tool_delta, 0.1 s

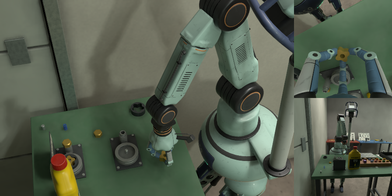R 53 1116 797, 6 100 4, -64 7 -77, 30, tips 0 -23 146, 21 13 147, -19 10 146. Base. Camera 1172, -1 72 69, 100 1 0

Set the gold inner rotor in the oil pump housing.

R452519478500500506485t500512495i484488491m513495494 B500500500
